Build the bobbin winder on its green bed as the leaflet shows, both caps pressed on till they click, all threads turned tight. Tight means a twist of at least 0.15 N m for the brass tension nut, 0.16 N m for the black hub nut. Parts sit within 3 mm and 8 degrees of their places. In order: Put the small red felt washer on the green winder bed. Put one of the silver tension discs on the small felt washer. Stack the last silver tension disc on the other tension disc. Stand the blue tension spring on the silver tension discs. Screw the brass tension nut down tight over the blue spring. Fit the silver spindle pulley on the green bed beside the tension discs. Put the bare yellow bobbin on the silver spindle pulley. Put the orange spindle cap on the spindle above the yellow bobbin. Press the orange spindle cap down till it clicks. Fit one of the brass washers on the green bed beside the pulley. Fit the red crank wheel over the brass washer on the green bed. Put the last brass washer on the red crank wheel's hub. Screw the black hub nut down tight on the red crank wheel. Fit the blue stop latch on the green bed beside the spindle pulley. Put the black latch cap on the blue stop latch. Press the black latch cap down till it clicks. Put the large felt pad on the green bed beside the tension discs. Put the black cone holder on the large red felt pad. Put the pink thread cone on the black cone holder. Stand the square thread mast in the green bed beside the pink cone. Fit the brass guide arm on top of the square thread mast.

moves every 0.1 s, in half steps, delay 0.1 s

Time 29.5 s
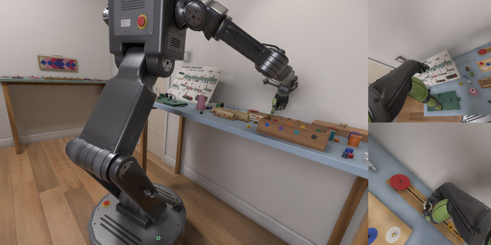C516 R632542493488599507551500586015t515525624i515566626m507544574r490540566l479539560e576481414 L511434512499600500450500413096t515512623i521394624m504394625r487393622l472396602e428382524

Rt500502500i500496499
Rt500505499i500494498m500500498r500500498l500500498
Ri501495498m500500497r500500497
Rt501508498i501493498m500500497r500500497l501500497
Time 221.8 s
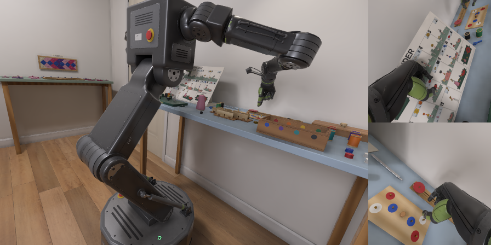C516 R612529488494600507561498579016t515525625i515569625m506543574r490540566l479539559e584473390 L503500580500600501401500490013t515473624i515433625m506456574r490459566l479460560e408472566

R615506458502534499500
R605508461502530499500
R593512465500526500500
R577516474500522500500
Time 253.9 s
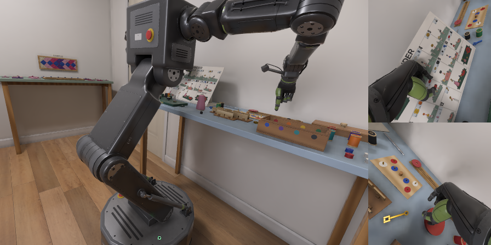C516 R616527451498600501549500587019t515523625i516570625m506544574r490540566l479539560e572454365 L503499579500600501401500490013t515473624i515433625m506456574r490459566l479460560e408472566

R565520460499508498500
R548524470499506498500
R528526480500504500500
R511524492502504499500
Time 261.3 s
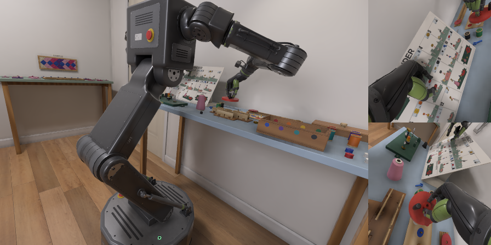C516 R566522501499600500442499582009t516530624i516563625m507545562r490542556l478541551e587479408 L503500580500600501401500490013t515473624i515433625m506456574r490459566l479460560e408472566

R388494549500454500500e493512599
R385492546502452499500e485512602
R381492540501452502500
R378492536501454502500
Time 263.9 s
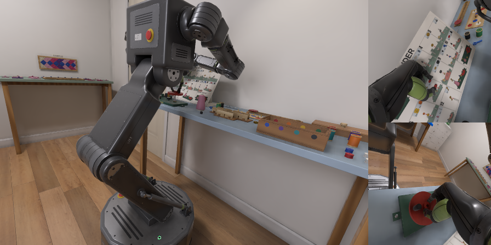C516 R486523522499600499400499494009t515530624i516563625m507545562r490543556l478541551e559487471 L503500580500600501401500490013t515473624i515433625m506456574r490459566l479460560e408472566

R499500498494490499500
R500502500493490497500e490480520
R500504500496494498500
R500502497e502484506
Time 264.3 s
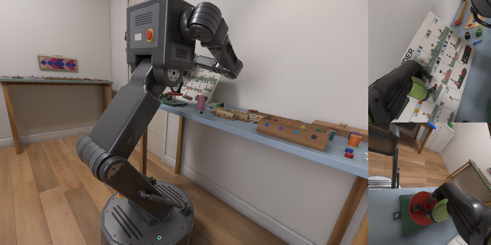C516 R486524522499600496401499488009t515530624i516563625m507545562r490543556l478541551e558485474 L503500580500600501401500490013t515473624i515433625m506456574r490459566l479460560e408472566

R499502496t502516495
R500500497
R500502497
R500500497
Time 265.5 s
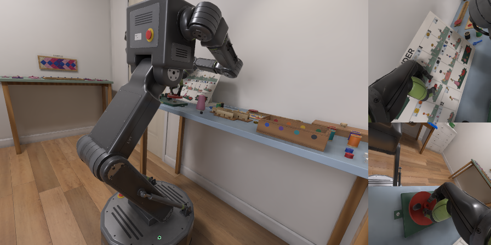C516 R486528522500600495401499488009t516530624i516563625m507545562r490543556l478541551e558485473 L503500580500600501401500490013t515473624i515433625m506456574r490459566l479460560e408472566

R500510497
R500496497t500516495i502486496
hold
Rt500515495i502484495
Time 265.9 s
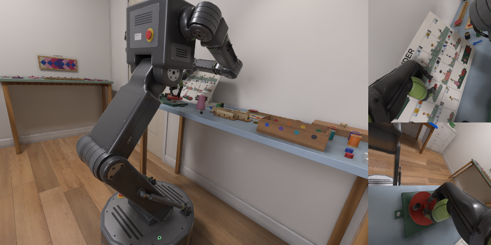C516 R486530522500600495401499488009t516531624i515563625m507545562r490543556l478541551e558485473 L503500580500600501401500490013t515473624i515433625m506456574r490459566l479460560e408472566

hold
hold
hold
hold
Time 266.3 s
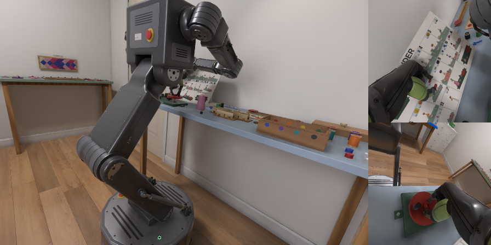C516 R486529522500600495401499488008t516531624i515564625m507545562r490543556l478541551e558485473 L503500580500600501401500490013t515473624i515433625m506456574r490459566l479460560e408472566

R502496499497500502500
R500496497496500505500
R499498498
hold
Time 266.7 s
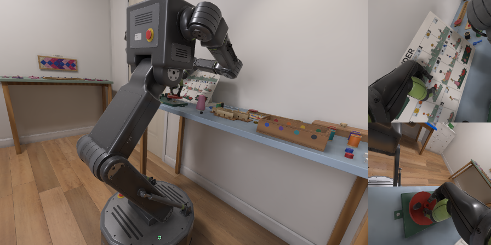C516 R486529522498600494401497488008t516531624i515564625m507545562r490543556l478541551e557486473 L503500580500600501401500490013t515473624i515433625m506456574r490459566l479460560e408472566

R500498497
R499502496
R499504496
R500506497
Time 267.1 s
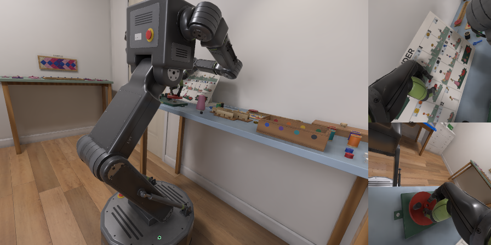C516 R486529523497600493401497488008t516531624i515564625m507545562r490543556l478541551e557486473 L503500580500600501401500490013t515473624i515433625m506456574r490459566l479460560e408472566

R500506497
R500506497
R500506497
R500506497
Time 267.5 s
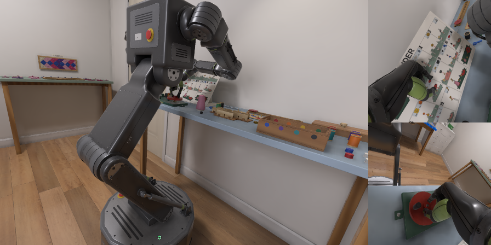C516 R486532522497600493401497488008t516531624i515564625m507545562r490543556l478541551e557487473 L503500580500600501401500490013t515473624i515433625m506456574r490459566l479460560e408472566

R500506497
R500506497
R500508497
hold
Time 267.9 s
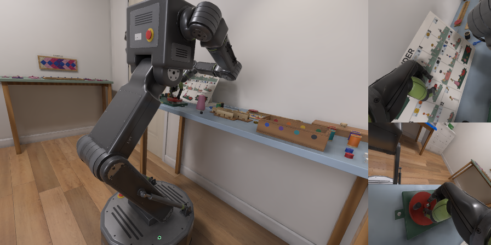C516 R486534522497600493401497488008t516531624i515564625m507545562r490543556l478541551e557488472 L503500580500600501401500490013t515473624i515433625m506456574r490459566l479460560e408472566

R500500497
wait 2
Rt499507498i501492498
Rt500499500i500499500
Rt500498500i500502500
Rt500496500i500504500
Rt500495500i500505500m500500502r500499502l500499501
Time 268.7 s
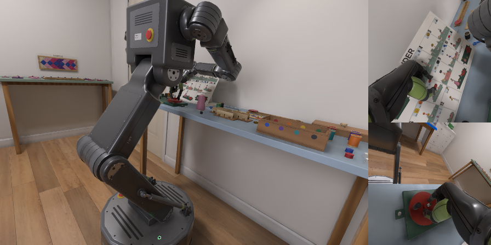C516 R486535522497600493401497488012t516529624i515566625m507545562r490543556l478541551e556489472 L503500580500600501401500490013t515473624i515433625m506456574r490459566l479460560e408472566

Rm500498507r500497503l501497503
Rt499497501m500498508r500498506l501498505
Ri500501500m500499507r500499504
Rm500500502l500500502
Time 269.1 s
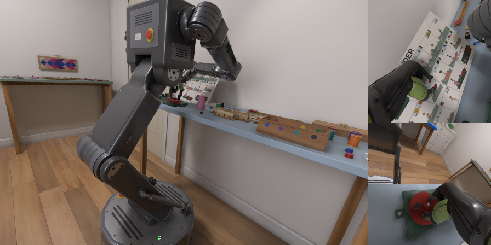C516 R486535522497600493401497488018t515524624i515570626m507543569r490540561l479539555e556489472 L503500580500600501401500490013t515473624i515433625m506456574r490459566l479460560e408472566

Rm500500502r500500502l500500502
R499490498m500500502r500500502
R499474498r500500502
R508458497500504500500m500501502r500500502l501500502
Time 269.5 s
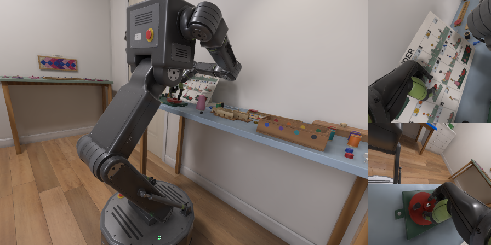C516 R486533523498600493401497488018t515523625i515571626m507543572r490540564l478539558e557488472 L503500580500600501401500490013t515473624i515433625m506456574r490459566l479460560e408472566

R523448491500512500500r500500502
R552454480500522500500
R585468468501534502500l500500501e574486432
R608484461500542503500
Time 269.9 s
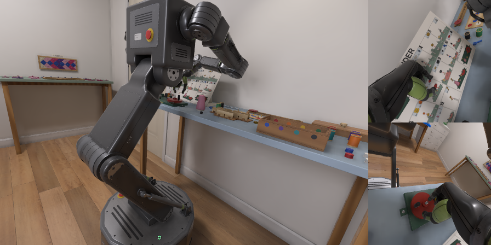C516 R492525521497600494400497497019t515523625i515571626m507544574r490540566l479539559e563485469 L503500580500600500401500490013t515473624i515433625m506456574r490459566l479460560e408472566

R615494458498546501500
R614500459498548501500
R611500462500548500500
R608502461500546500500
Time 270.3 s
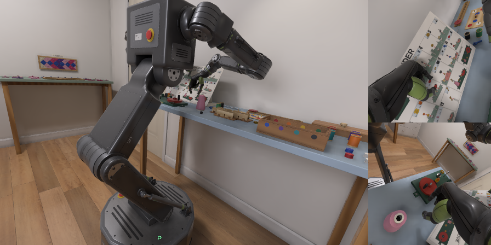C516 R520523512494600495406496535019t515523625i515571626m507544574r490540566l479539560e579484446 L503500580500600501401500490013t515473624i515433625m506456574r490459566l479460560e408472566

R605502461498546501500e530480399
R601502462497548500500e521480403
R600500464499548498500e513482409
R600502464500548500500
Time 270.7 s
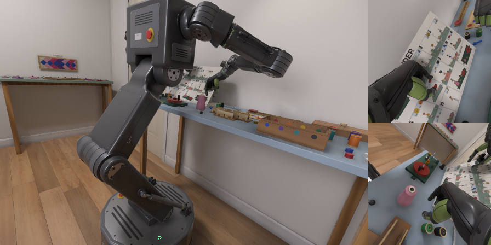C516 R540524506492600496422496563019t515523625i515571626m507544574r490540566l479539560e586480423 L503500580500600501401500490013t515473624i515433625m506456574r490459566l479460560e407472566

R599502463500548500500
R597502464500548500500
R596502465500548500500
R596500465500548500500
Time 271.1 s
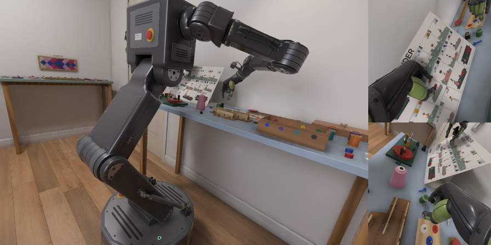C516 R564525498491600499454497589019t515523625i515571626m507544574r490540566l479539560e587477405 L503500580500600501401500490013t515473624i515433625m506456574r490459566l479460560e408472566

R596500465500548500500
R596502465500548500500
R596502465500548500500
R596500465500548500500e494478467
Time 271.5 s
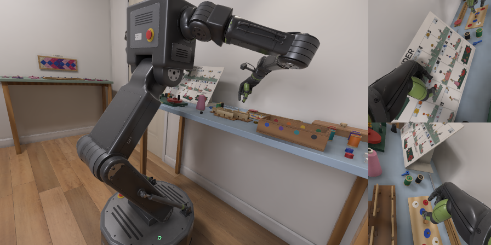C516 R586525491490600502490497599019t515523625i515571626m507544574r490540566l479539560e585473393 L503500580500600501401500490013t515473624i515433625m506456574r490459566l479460560e408472566

R596500465500548500500
R596500465500548500500
R597502464500548500500
R602500463502548499500
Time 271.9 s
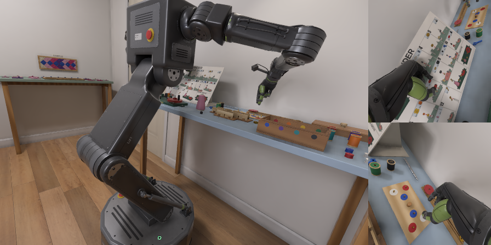C516 R607526484491599505526497596019t515523625i515571626m507544574r490540566l479539560e584469387 L503499580500600501401500490013t515473624i515433625m506456574r490459566l479460560e408472566

R603500462500548500500
R603502462499548498500
R606502463499548498500
R606506463502544499500
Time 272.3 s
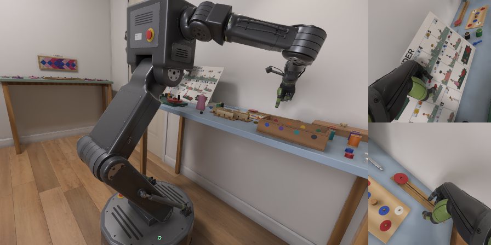C516 R631527477493599508559498580019t515523625i515571626m507544574r490540566l479539560e584469386 L503499579500600501401500490013t515473624i515433625m506456574r490459566l479460560e408472566

R600512464502540499500
R585520471499536498500e510508535
R565528477499530498500
R542532487500522497500
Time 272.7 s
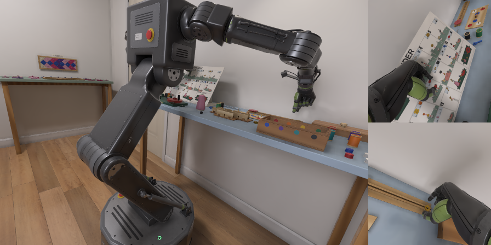C516 R652531470495599510580498559019t515523625i515571626m507544574r490540566l479539560e586471392 L503499579500600501401500490013t515473624i515433625m506456574r490459566l479460560e408472566

R520534493499514498500
R506526498499506498500
R500514500
hold
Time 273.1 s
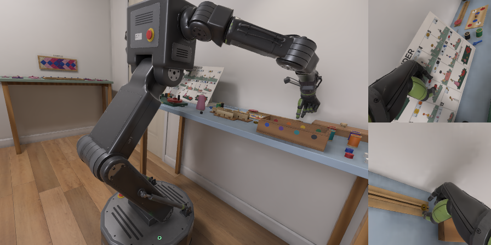C516 R657538468496599510585498552019t515523625i515571626m507544574r490540566l479539560e586474397 L503500579500600501401500490013t515473624i515433625m506456574r490459566l479460560e407472566

hold
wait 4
R497496502
hold
hold
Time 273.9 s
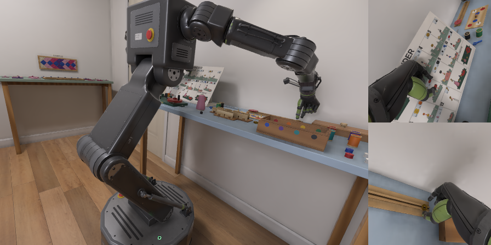C516 R657538469496599510585498552019t515523625i515571626m507544574r490540566l479539560e586474397 L503499580500600501401500490013t515473624i515433625m506456574r490459566l479460560e408472566

hold
R497506500500502500500t500501500i500498500
R497514500
R496516498
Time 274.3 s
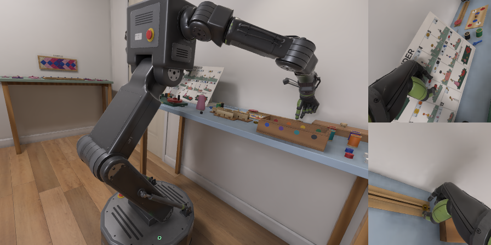C516 R657540469496599510586498551018t515524625i515570626m507544574r490540566l479539560e586475397 L503499579500600501401500490013t515473624i515433625m506456574r490459566l479460560e408472566

R498514497
R499510498
R497506500
hold
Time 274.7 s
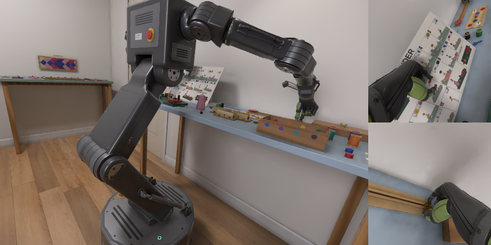C516 R657543469496599510586498551017t515524625i515569626m507544574r490540566l479539560e586476398 L503499579500600501401500490013t515473624i515433625m506456574r490459566l479460560e408472566

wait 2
Rt500506500i500494500
hold
Rt500506500i500494500
Rt500505500i501494500
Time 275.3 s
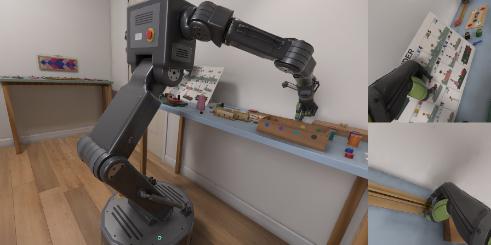C516 R656543469496599510586498551011t515528625i515565626m507544574r490540566l479539560e586476398 L503499579500600501401500490013t515473624i515433625m506456574r490459566l479460560e408472566

Rt500506500i501494500
Rt500504499i500496499l500500499
Rt500505498i500495498m500500498r500501498l500501498
Rt501505498m500500497r500500497l501500497
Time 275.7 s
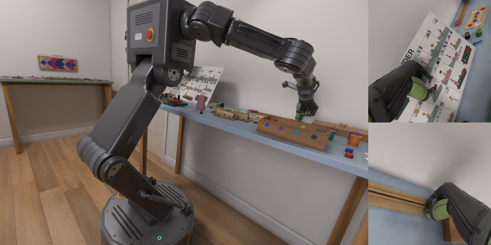C516 R656543469496599510586498551007t515531625i515562626m507544574r490540566l479539560e586476398 L503499579500600501401500490013t515473624i515433625m506456574r490459566l479460560e408472566

Rm500500497r500500497l501500497
Rm500500497r500500497l500501498
hold
hold
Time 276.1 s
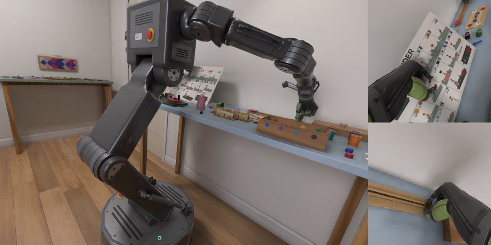C516 R656543469496599510586498551007t515531625i515562626m507544570r490540562l479540556e586476398 L503499579500600501401500490013t515473624i515433625m506456574r490459566l479460560e408472566

R497482500
R496466501500496500500
R480452510500488500500
R456448522500480500500
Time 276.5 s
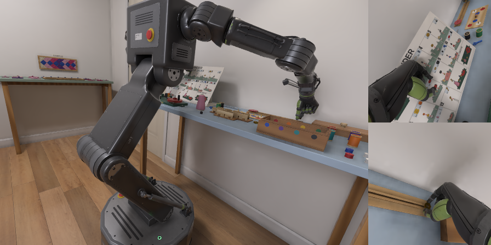C516 R656539469496599510585498553007t515531625i515562626m507544569r490540561l479540556e586475397 L503499579500600501401500490013t515473624i515433625m506456574r490459566l479460560e408472566

R429456539502470499500
R409468551500462500500
R395482556500456500500
R389488558500452500500e500494497
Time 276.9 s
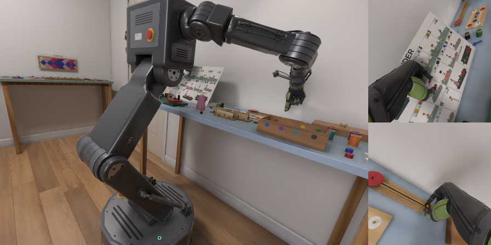C516 R639530478495599509569497572007t515531625i515562626m507544569r490540561l479540556e585472392 L503499579500600501401500490013t515473624i515433625m506456574r490459566l479460560e407472566

R388494557501452502500
R391494554501452502500
R392496551500452500500
R392494549500452500500
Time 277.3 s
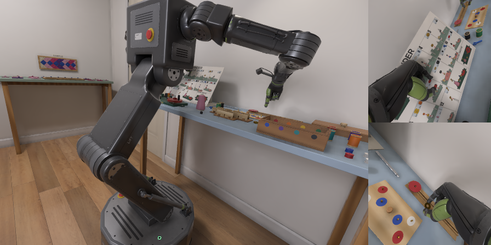C516 R615529490492599507539496592007t515531625i515562626m507544569r490540561l479540556e585472392 L503500580500600501401500490013t515473624i515433625m506456574r490459566l479460560e408472566

R394496545500452503500
R396496544501450502500
R396496541500450500500e507510537
R397494538500452500500e508508541
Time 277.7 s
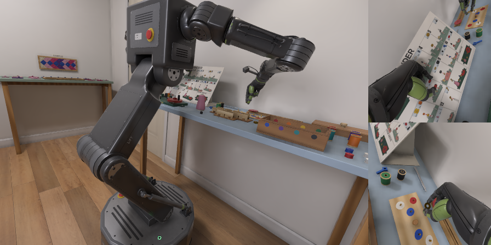C516 R592528499490599504502496600007t515531625i515562626m507544569r490540561l479540556e586475397 L503500580500600501401500490013t515473624i515433625m506456574r490459566l479460560e408472566

R397494535501452502500
R397494535501452502500
R394494535500452500500
R395496532500452500500
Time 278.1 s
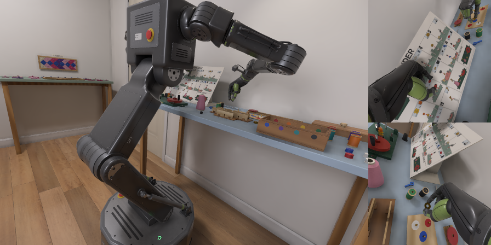C516 R569527507489599501466496594007t515531625i515562626m507544569r490540561l479540556e587478407 L503500580500600501401500490013t515473624i515433625m506456574r490459566l479460560e408472566

R393496530498452501500
R392494529498452501500
R390494528501454502500e489510580
R386494526501454502500
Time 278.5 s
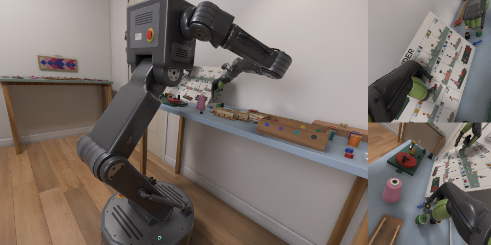C516 R545527513490599496434496575007t515531625i515562626m507544569r490540561l478540556e586482423 L503500580500600501401500490013t515473624i515433625m506456574r490459566l479460560e408472566

R384494525500452500500
R382496524500452500500
R379496521501452502500
R378494519501454502500
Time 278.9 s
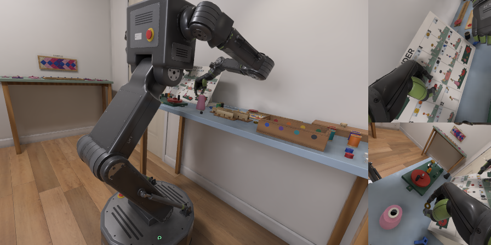C516 R523526518491599494414496551007t515531625i515562626m507544569r490540561l479540556e580484443 L503500580500600501401500490013t515473624i515433625m506456574r490459566l479460560e407472566

R386494516500460500500e448500592
R395498512500464500500e445498582
R413502509501470502500
R429504504501478502500
